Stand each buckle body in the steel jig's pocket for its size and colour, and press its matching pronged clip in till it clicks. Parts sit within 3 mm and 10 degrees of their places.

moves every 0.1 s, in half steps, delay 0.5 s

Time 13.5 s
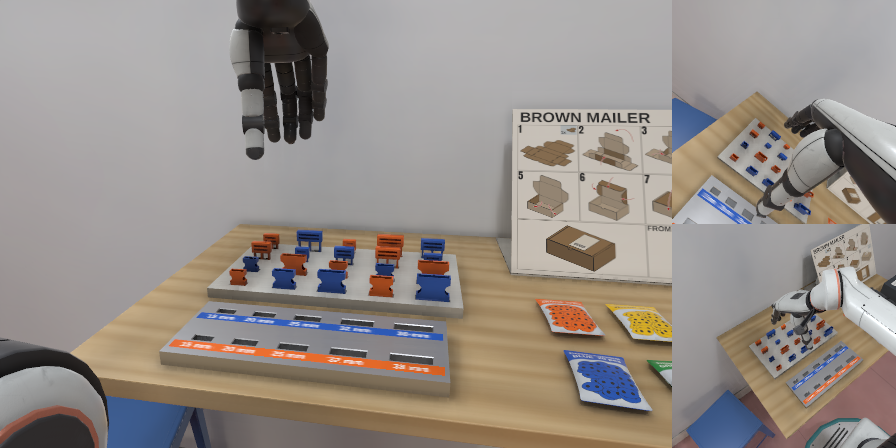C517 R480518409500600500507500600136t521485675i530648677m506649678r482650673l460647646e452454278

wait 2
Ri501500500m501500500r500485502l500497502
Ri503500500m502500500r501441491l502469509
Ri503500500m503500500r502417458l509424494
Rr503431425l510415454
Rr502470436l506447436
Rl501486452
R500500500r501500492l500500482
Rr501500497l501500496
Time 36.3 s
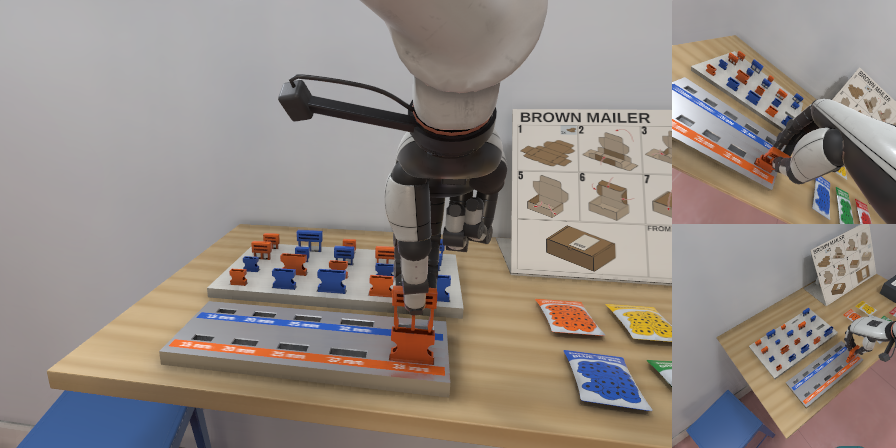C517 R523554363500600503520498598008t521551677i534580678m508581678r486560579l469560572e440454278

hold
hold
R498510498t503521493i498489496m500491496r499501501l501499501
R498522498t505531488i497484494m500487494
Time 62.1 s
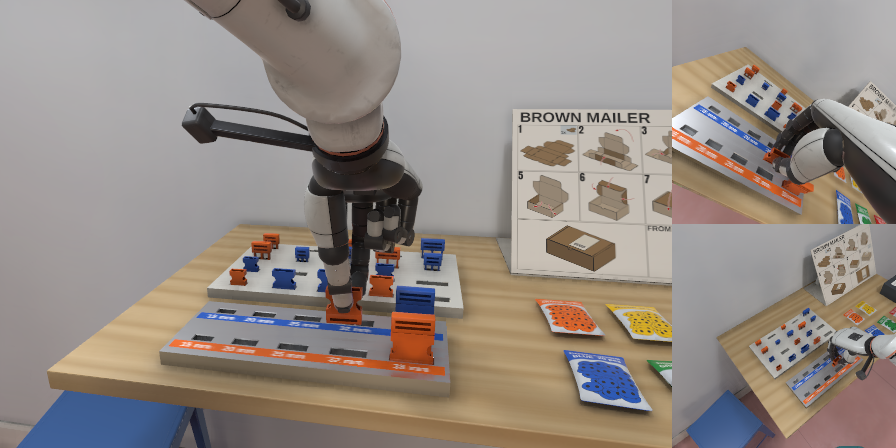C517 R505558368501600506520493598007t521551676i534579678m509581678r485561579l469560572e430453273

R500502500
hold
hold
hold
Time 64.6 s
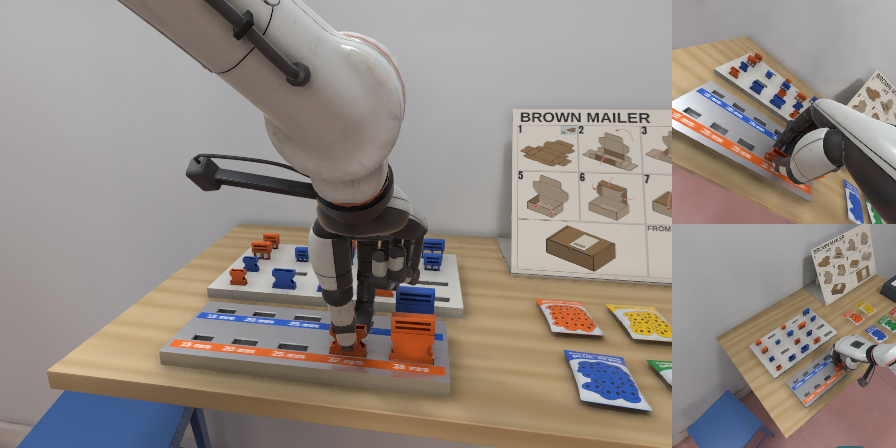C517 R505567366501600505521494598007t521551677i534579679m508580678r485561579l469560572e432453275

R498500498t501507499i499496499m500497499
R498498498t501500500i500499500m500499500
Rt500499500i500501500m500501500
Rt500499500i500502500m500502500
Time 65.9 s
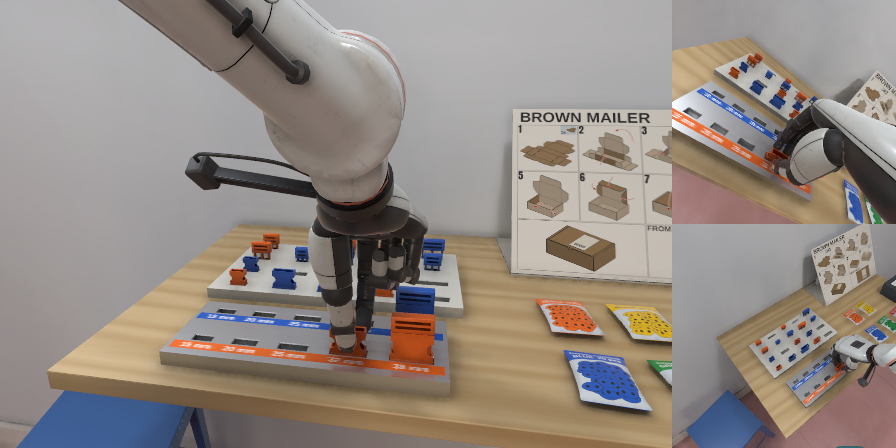C517 R505564366501600506521494598020t521545677i534586678m508586677r486559582l469558574e431453274

R526494596500498500500r500500503l500500502
R526500598l500500502
R524502598502498498500
R524502596502498498500l501499501
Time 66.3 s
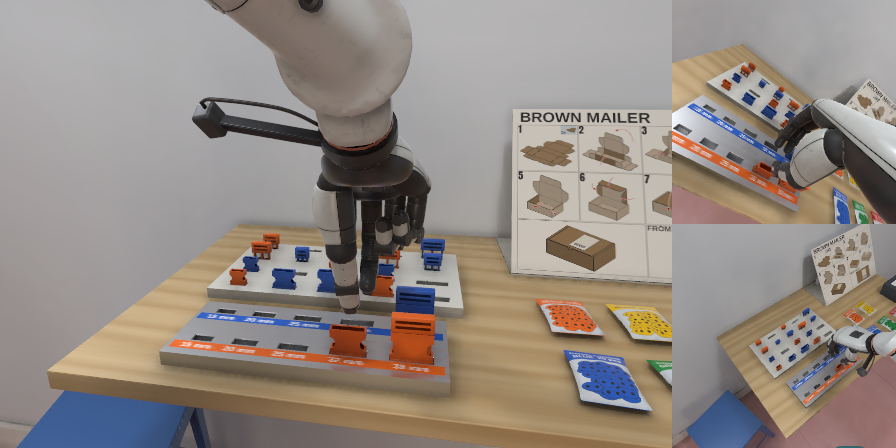C517 R508554375501600505521495598023t521544676i534589678m508589678r486557590l469557581e434454277

R524502596l501499501
R524504596502500500500
R524506596
R525510590
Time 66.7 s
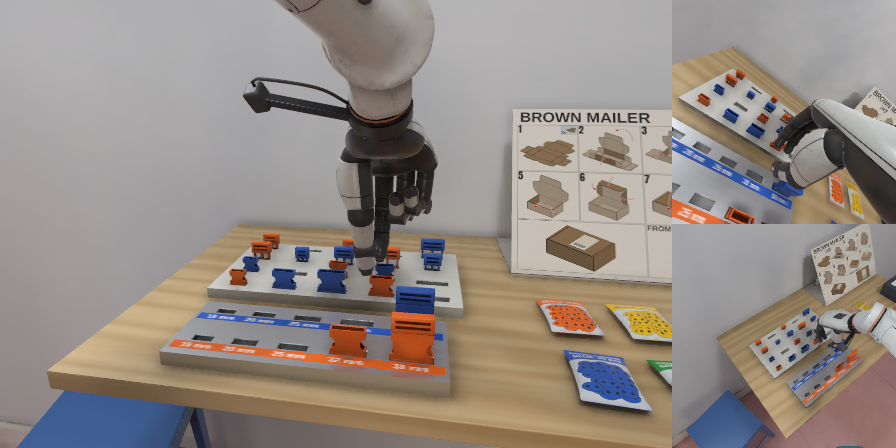C517 R514553395500600503520497598023t521544676i534589678m508589678r486557593l469556583e445458291

R519514579504498498500
R513520553
R508522529
R503516512
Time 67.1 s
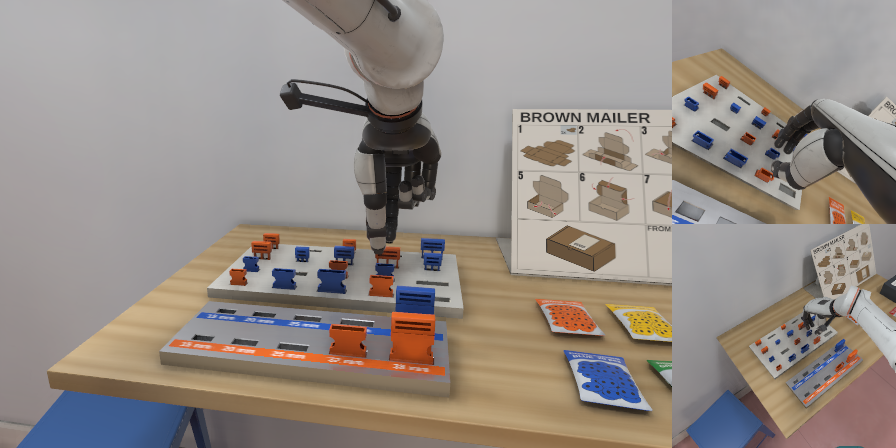C517 R519554416500600502519498598023t521544676i534589678m508589678r486557594l470555584e455467307

R500508502
hold
hold
hold
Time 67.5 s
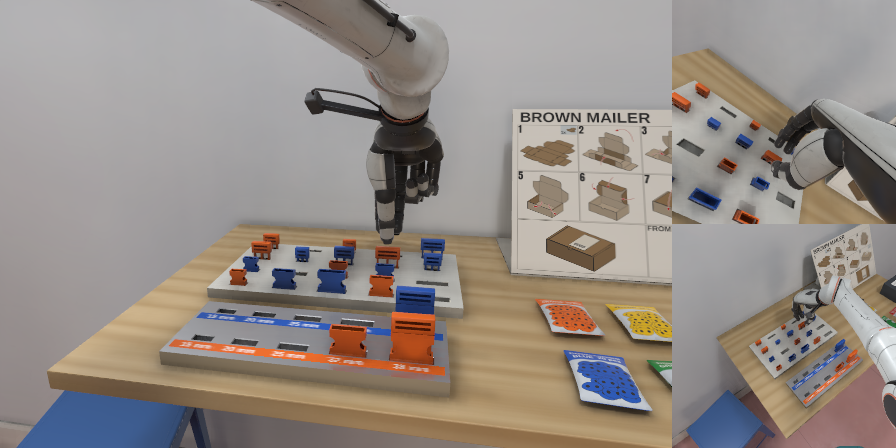C517 R524558431500600502518498598023t521544676i534589678m508589678r486557594l470555584e461476316

hold
hold
hold
hold
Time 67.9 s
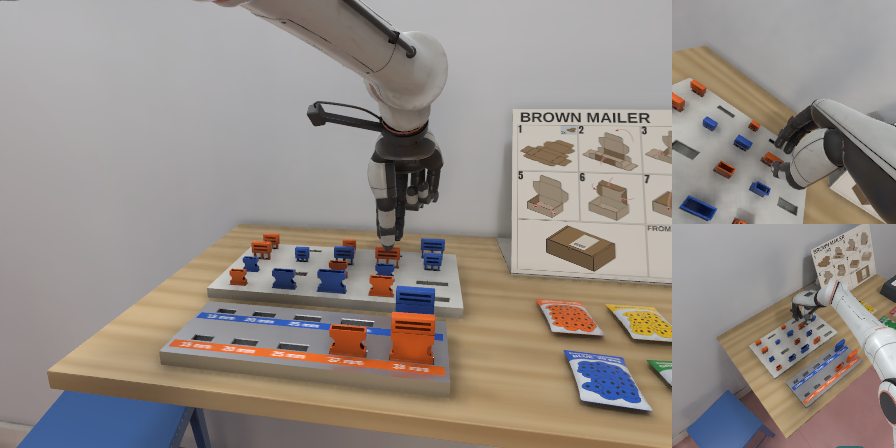C517 R524560432500600503519497598023t521544676i534589678m509589678r486557594l470555584e461476316

hold
R498508498
R498516498
R498522498
R500522498t500501500i500497500m500498500
R498518498t500503500i500495500m500495500
R498510498i500494500
Rt500503501i500494500m500495500
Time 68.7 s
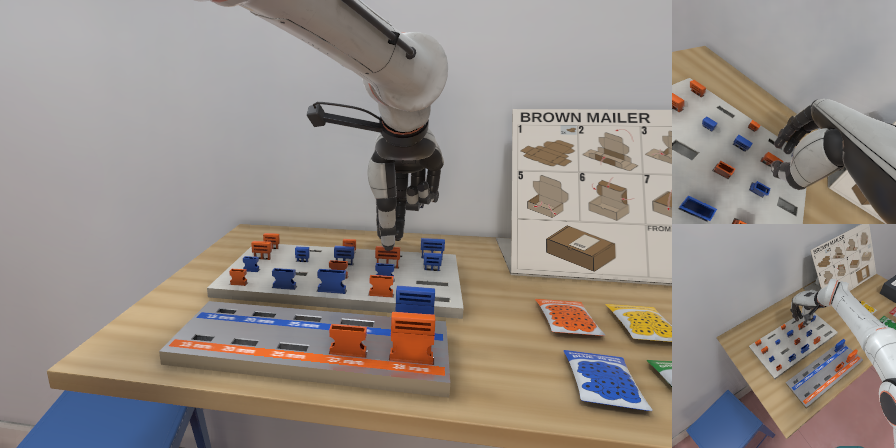C517 R524561432500600503519497598023t521544676i534589678m509589678r486557594l470555584e461476317

Rt500503501i500494500m500495500
Rt500504500i500494500m500495500
Rt500506500i500494500m500495500
Rt500502500i500498500m501500500
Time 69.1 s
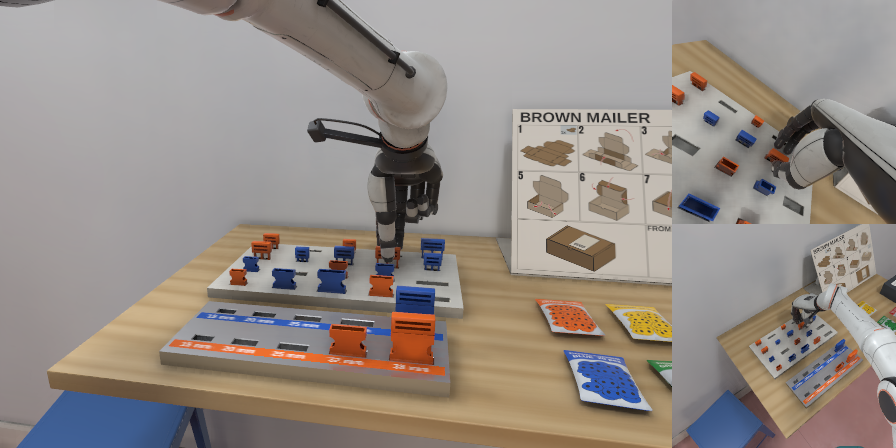C517 R524566432500600503519497598018t521546676i534585678m508586678r486557594l470555584e462477317

Rt501507498i499497498m500499499r500501499l500500499
Rt501512496i498495497m500496497r500500496l500500497
Rt501514495i498493497m499494497l501501496
R500496500r500500496l501501496
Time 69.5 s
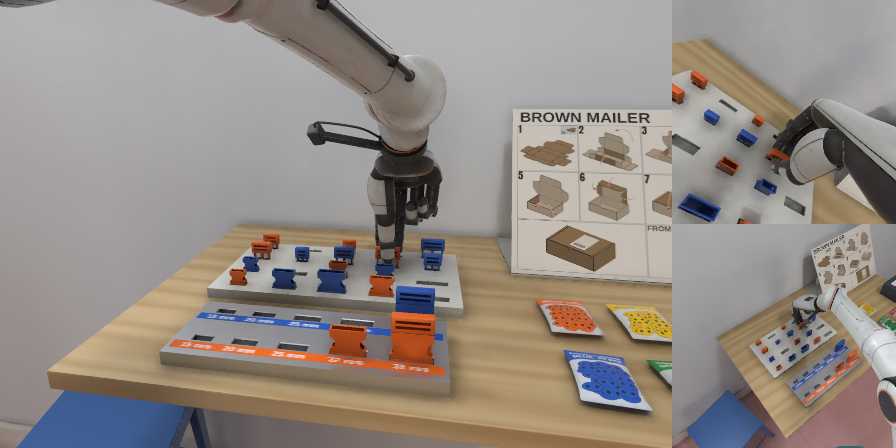C517 R524566432500600503519497598010t521548677i534579679m509580678r486557594l470555584e462477317

R500486500r500500496l501501496
R498472496r500500496
R495454484r500501496l500501497
R490446465r500501496l500501497
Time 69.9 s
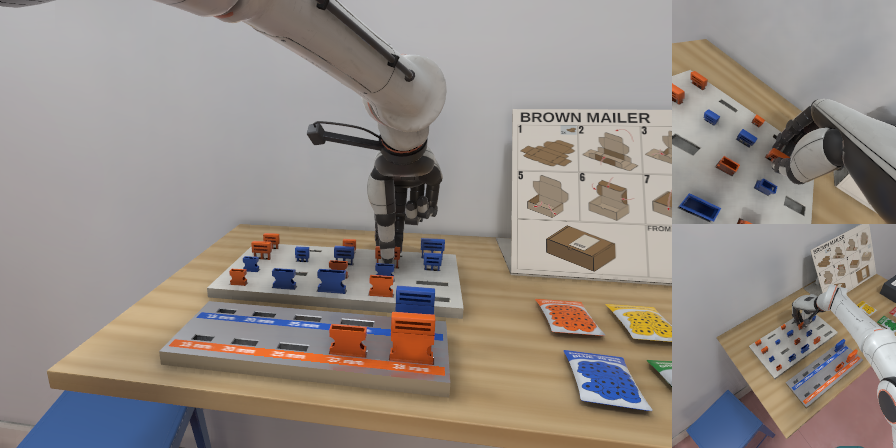C517 R524566432500600503519497598008t521550677i534579678m509580678r486557591l470555582e462477317

R482452439
R477464416498502500500r499501496l500501497
R474472404
R474480402
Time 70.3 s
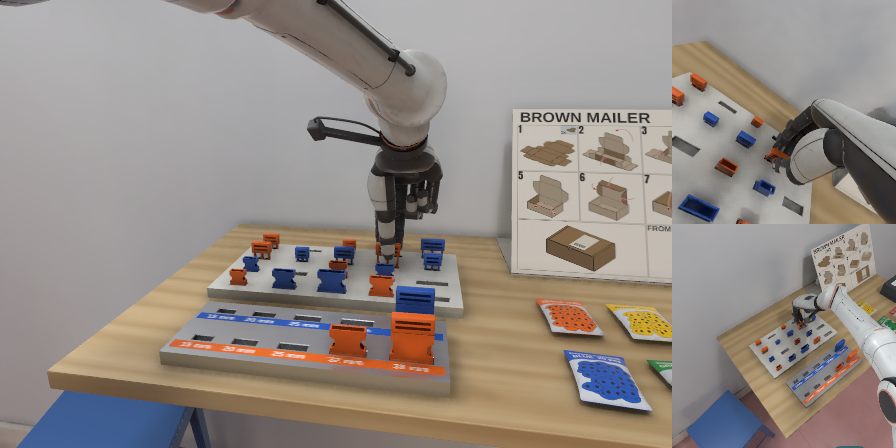C517 R524563431500600503519497598007t521551676i534579678m508580678r486557586l470557578e460475316

R472486402r500502499l500501499
R472488400
R472486400
R474486400496500502500r499502499
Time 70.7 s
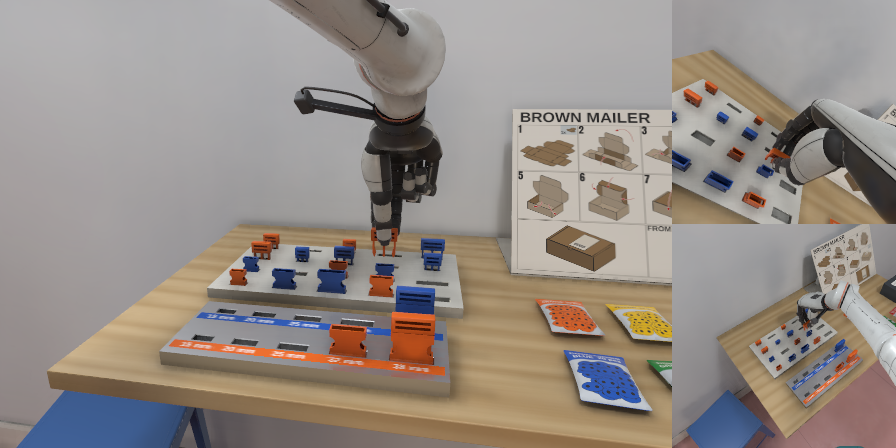C517 R520553417501600504520496598007t521551676i534579678m508580678r486558582l469558574e452464302

R474490402
R474496406
R479506423
R484514441
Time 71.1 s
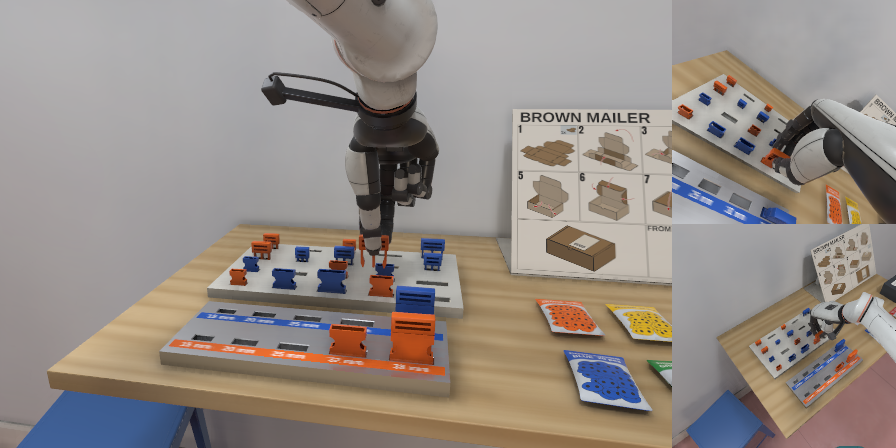C517 R514551396501600504520495598007t521551676i534579678m508580678r486560580l469559573e442456287

R490518465
R495518484
R498514496
R500508498498500502500
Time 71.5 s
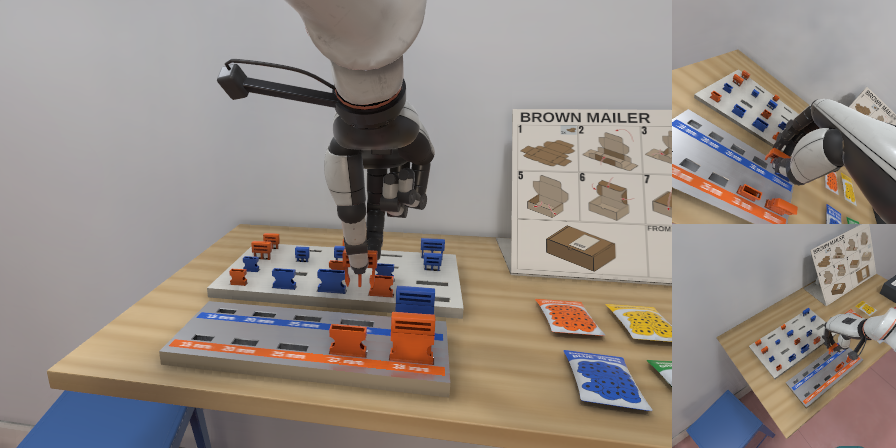C517 R508549376501600504520495598007t521551676i534579678m508580678r485561580l469560573e431453275

R500504500
hold
hold
hold
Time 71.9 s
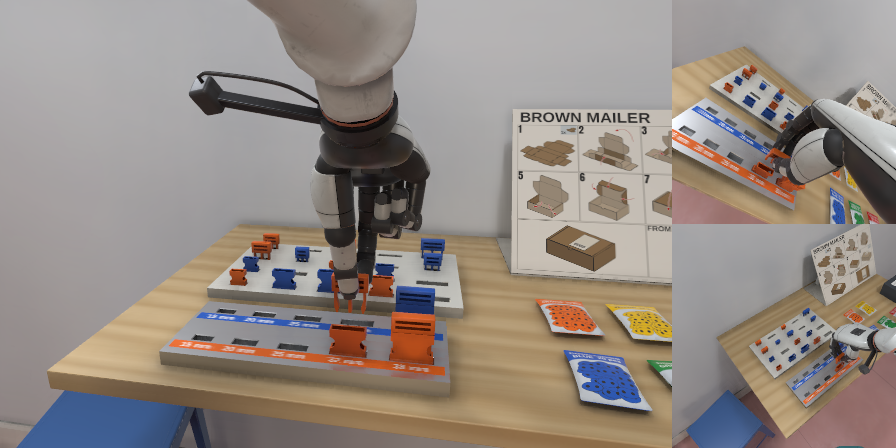C517 R506553369501600503520497598007t521551676i534579678m508580678r485561580l469560573e430453273

hold
hold
hold
hold
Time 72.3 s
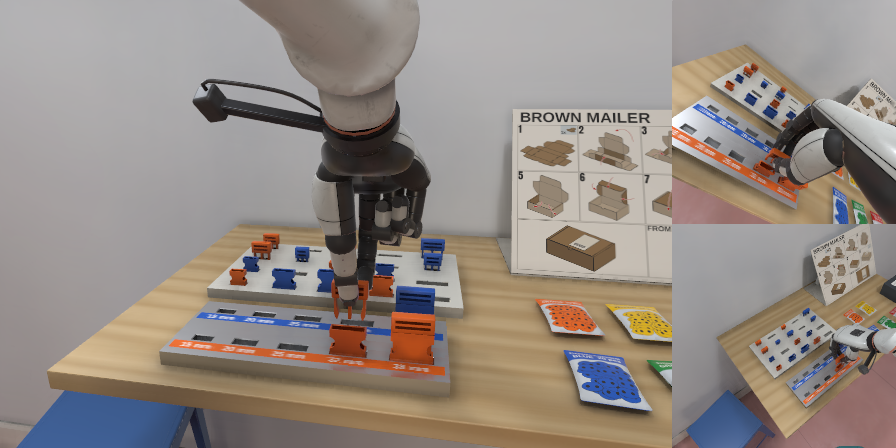C517 R506554369500600503520497598007t521551676i534579678m508580678r485561580l469560573e430453274

hold
hold
R500500500
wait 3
R498500496
R496500492500502500500
R497500490
R497500488
R499502490500502500500
R498502492
R500506496
R500508498
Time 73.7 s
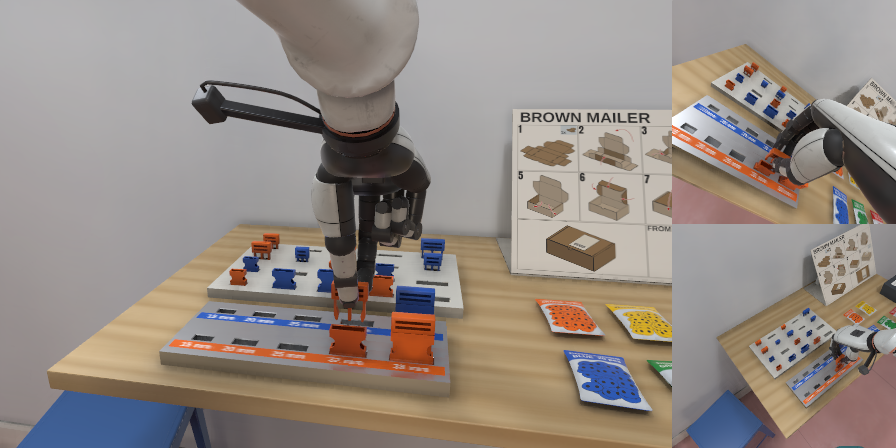C517 R506554368500600503521497598007t521551676i534579678m508580678r485561580l469560573e429453273

R500508500
R498508498
R498508498t502512497i498492497
hold
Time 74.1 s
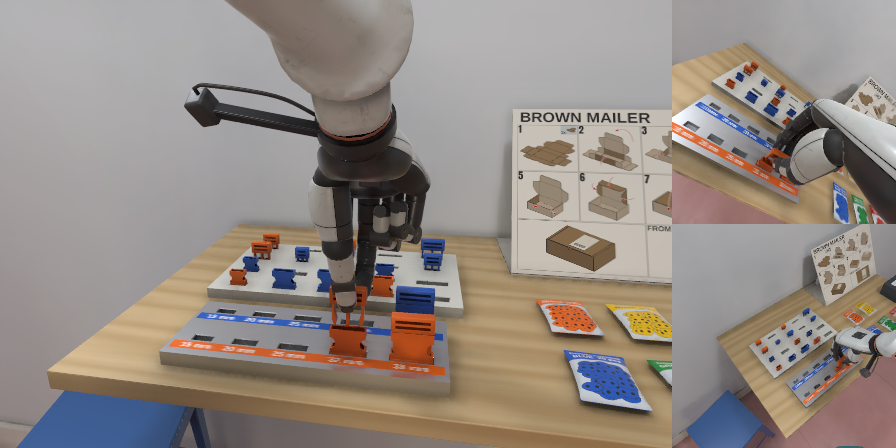C517 R505555367500600503522497598007t521551676i534579678m508580678r485561580l469560573e429453273

hold
hold
R500508500t503520493i498489496m500491495r500500501
R500520500t504529489i497484494m499486493
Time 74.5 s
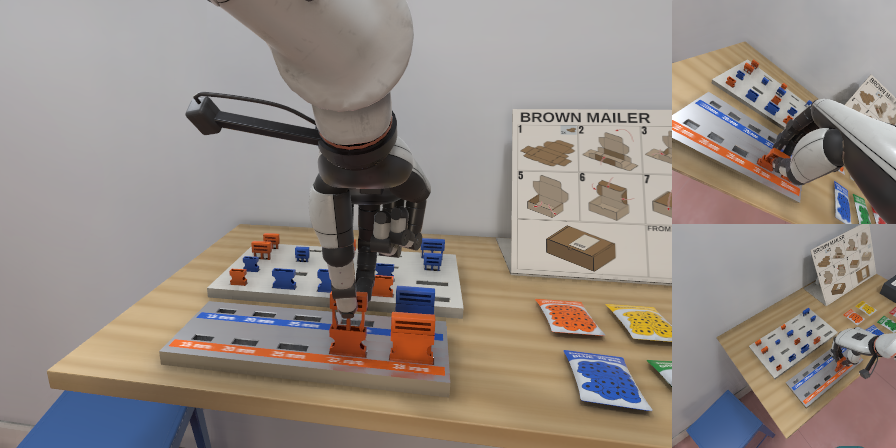C517 R505557366500600503522497598007t521551676i534579678m508580678r485561580l469560573e429453273

R500524498t504530488r500501500
R500518498r500500499
R498516500
R498516500r500500499
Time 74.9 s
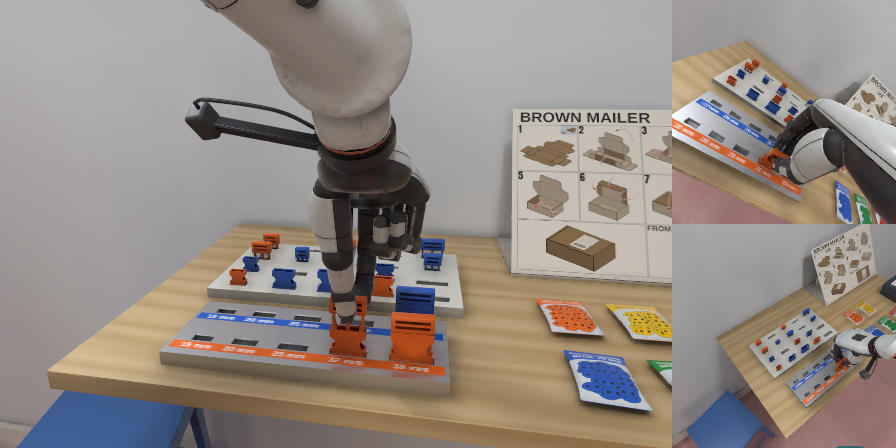C517 R505557366500600503522497598007t521550677i534578678m508580678r485561580l469560573e430453273

R498518498
R498524498
R498524498
R498522496498500500500
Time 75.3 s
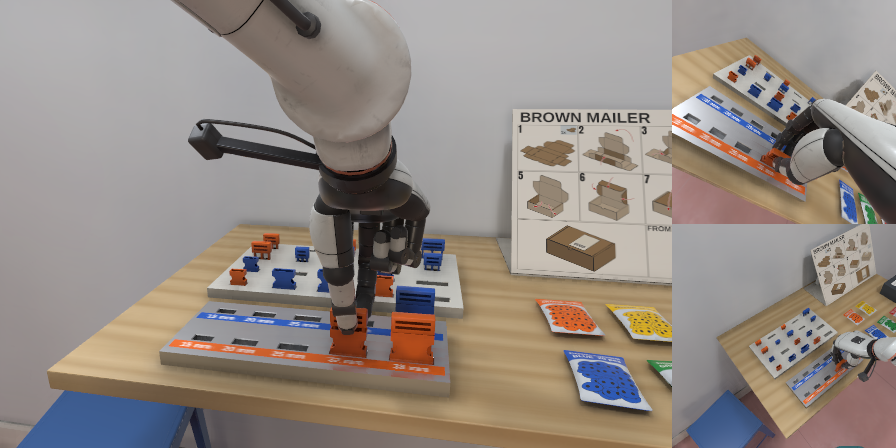C517 R505562366500600503522497598006t521551676i534578678m508579677r486561580l469560573e431453274

hold
hold
R498514498t503523492i497488496m500490496
R498506498t501508498i499496499m500496499
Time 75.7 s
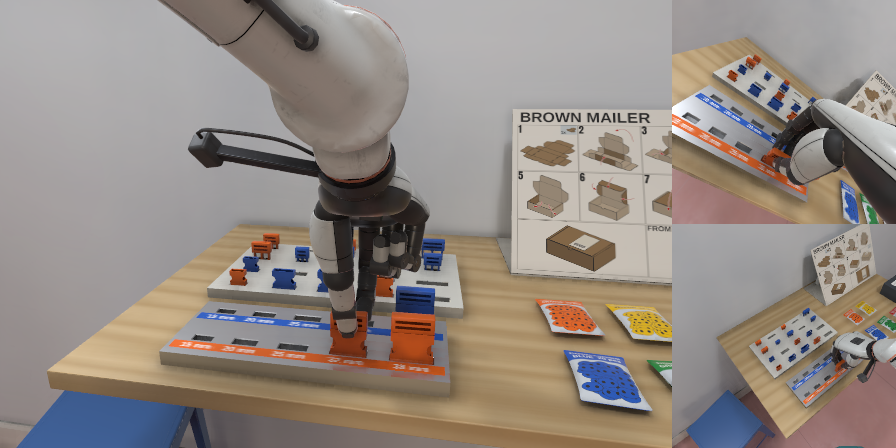C517 R506563367500600504522497597006t521551676i534578678m508579677r486561580l469559572e432453275

R498502498t500499500i500501500m500501500
R498502498t500499500
R498500500t500499500i500502500m500502500
R498496500t500499500i500502500m500502500
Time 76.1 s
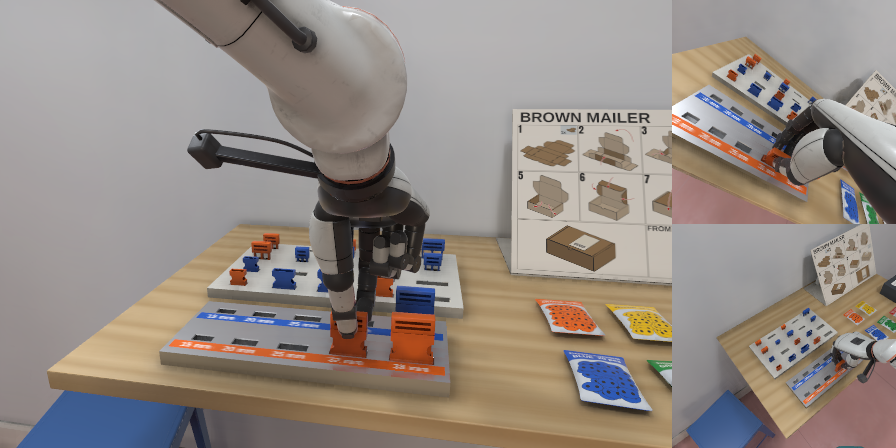C517 R506562367500600503522497597006t521551676i534578678m508579677r486561580l469559572e431453275

R500484500t500495500i500507500m500506500r500499502l500499502
R500470500t501494500i500509500m500507500r500500505l500500504
R500452508t501496500i499507500r500498505l500499505
R497442520t501500500r500495506l502497508
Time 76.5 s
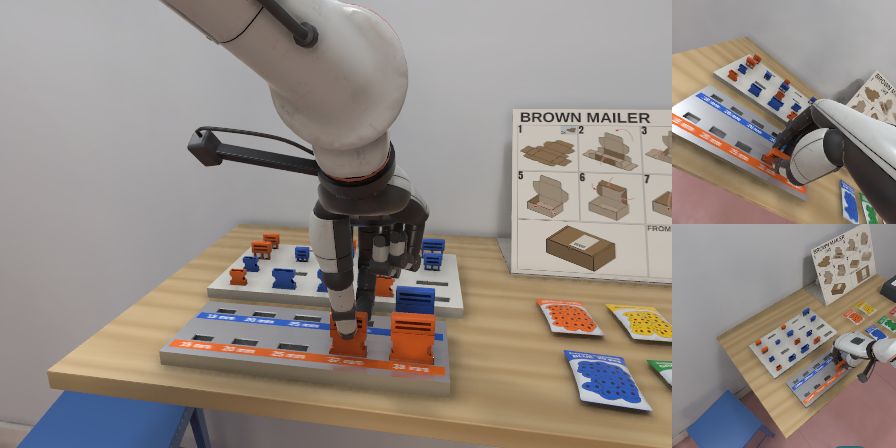C517 R505562366500600503522497598010t521549676i534579678m508581677r486561580l469559572e431453274

R493450544t500501500r500497506
R490472566500498500500m501500500r500498505l501499503
R489496585r500500503l500500503
R488510593502498500500r500500503
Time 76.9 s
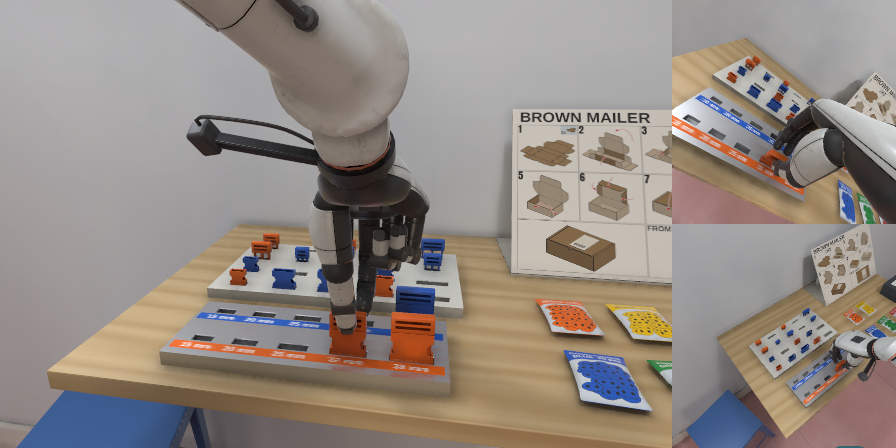C517 R505558367500600503522497597022t521544676i534587678m508587677r486560583l468559575e429453273

R486520595502496498500
R486524595r500501502
R487528589504498500500
R487530577
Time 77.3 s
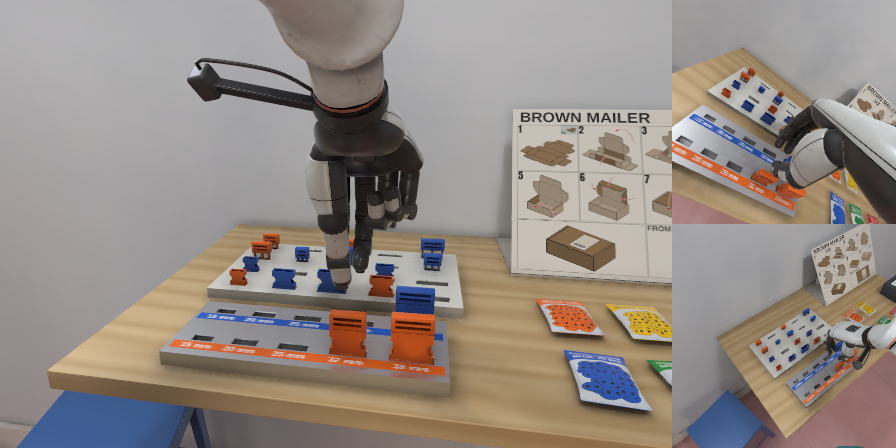C517 R504549378500600502521498598023t521544676i533589678m509589677r486556590l470556582e433453277

R491530554
R496526530504500498500
R497516510
R500508500
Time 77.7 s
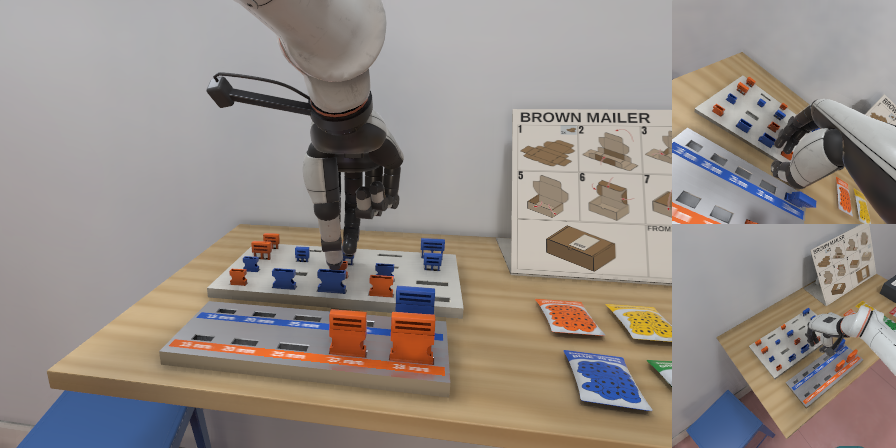C517 R502554398500600501519499598023t521544676i533589678m509589677r486557593l469556584e441457290

R500502498
R500500498
hold
hold
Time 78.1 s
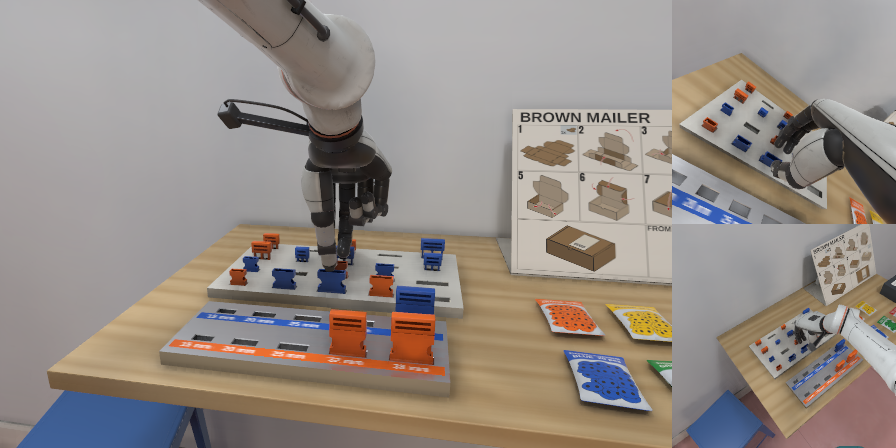C517 R501560409500600502519498598023t521544676i533589678m509589677r486557593l469556584e444459296

hold
R500508498
R500516498
R498522498
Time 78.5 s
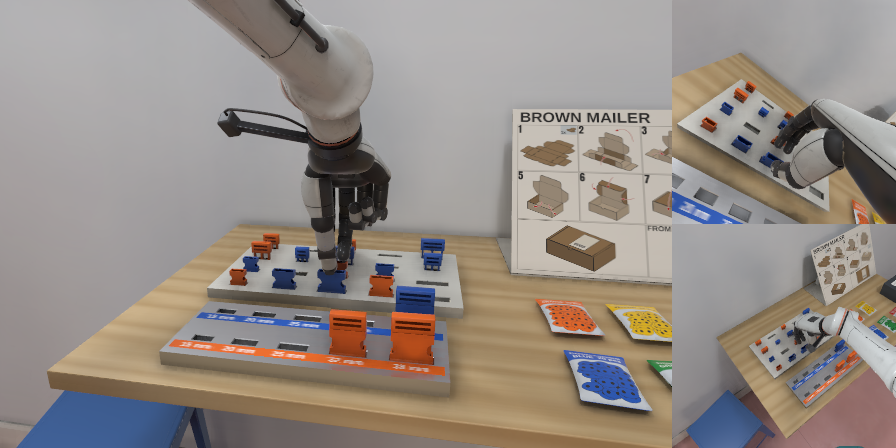C517 R501561409500600503519497598023t521544676i533589678m509589677r486557593l469556584e444459296

R498520498t500502500i500496499m500498500
R498516498t500504500i500494499m500496500
R500510498t500504500i500495500
Rt500504500i500496500m500496500
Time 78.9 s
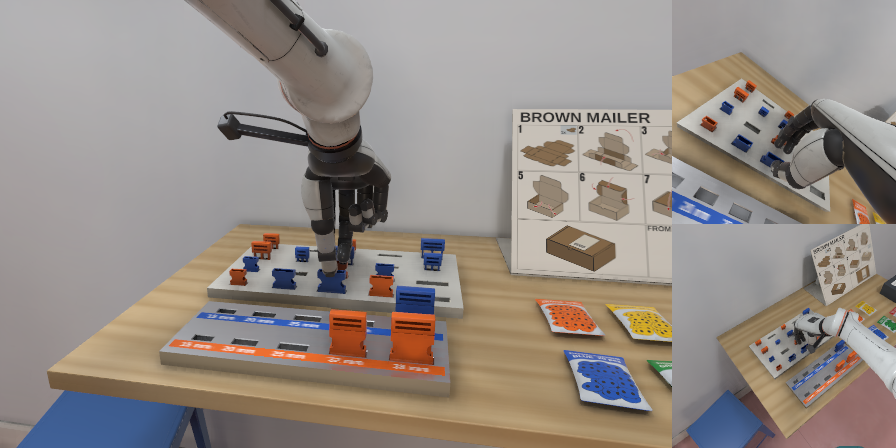C517 R501563409500600503519497598023t521544676i533589678m509589677r486557593l469556584e444459297

Rt500504500i500496500m500496500
Rt500504500i500495500m500496500
Rt500504500i500496500m500496500
Rt500499500i500501500m500499500
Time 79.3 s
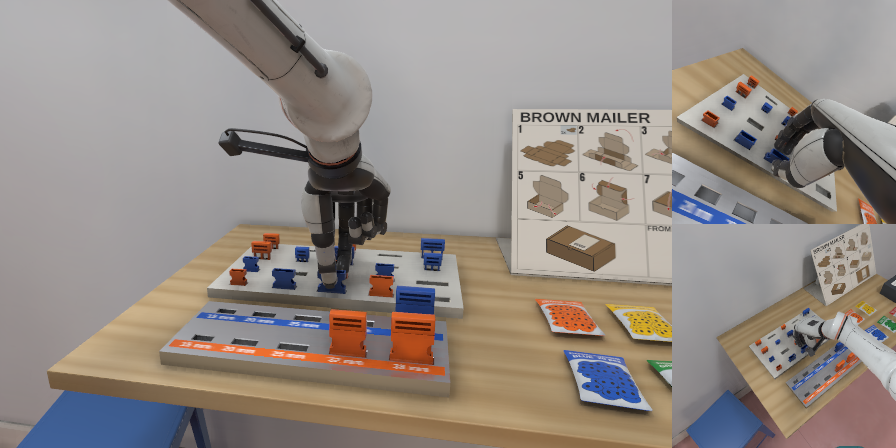C517 R501567409500600503519497598016t522547676i533584678m509585677r486557593l469556584e445460298

Rt500505498i500498499m499499499
Rt501510496i499496498m499497498r500500496l501500497
Rt501514496i499494498m499495498l501501496
R498496500t501512497m500495498r500500496
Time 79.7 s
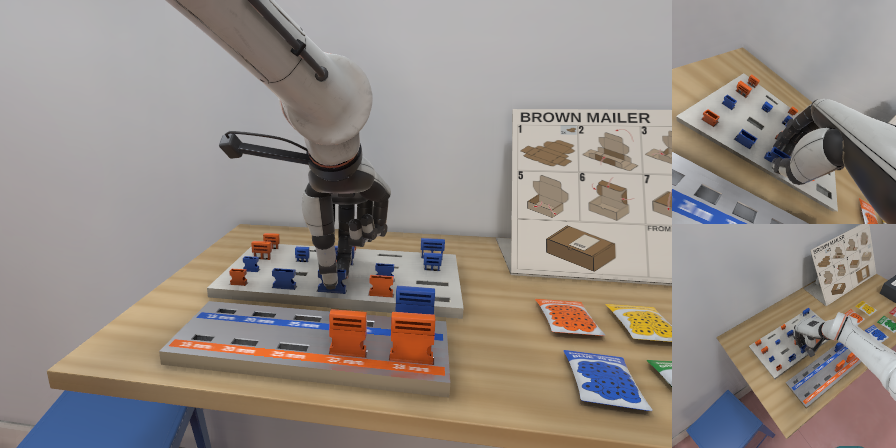C517 R501567409500600503519497598010t522550677i534580678m509581678r486557593l469556584e445460298

R498484498i499494498r500500496l501501496
R500470494r500501496
R507460476r500501496l500501497
R517458453502500500500r500501496l500501497
